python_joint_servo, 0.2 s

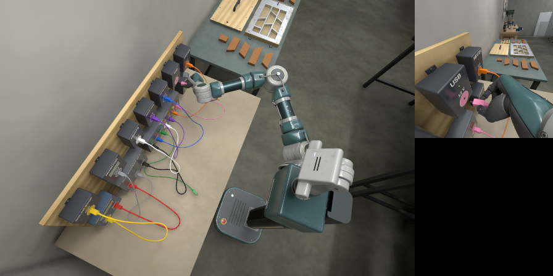R joints 111 54 -113 94 -131 85 -31, 666 -365 314, 64 -3 -77, -3 -100 1, 2, tips 15 34 124, 16 57 126, 7 46 63, -11 44 55, -22 42 50. Torso joints 769. Base. Camera 378 265 1211, 7 -40 -91, -93 -37 9
arm.servo_j([1.938, 0.938, -1.979, 1.644, -2.292, 1.482, -0.544])
arm.gripper.move(0.002)
arm.move_thumb(0.015, 0.034, 0.124)
arm.move_index(0.016, 0.057, 0.126)
arm.move_middle(0.007, 0.046, 0.063)
arm.move_ring(-0.011, 0.044, 0.055)
arm.move_little(-0.022, 0.042, 0.050)
torso.move(0.769)
base.move(0.000, 0.000, 0.000)

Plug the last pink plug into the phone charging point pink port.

arm.servo_j([1.937, 0.933, -1.978, 1.640, -2.289, 1.489, -0.539])
arm.gripper.move(0.000)
arm.move_thumb(0.019, 0.053, 0.117)
arm.move_index(0.019, 0.038, 0.118)
arm.move_ring(-0.010, 0.043, 0.055)
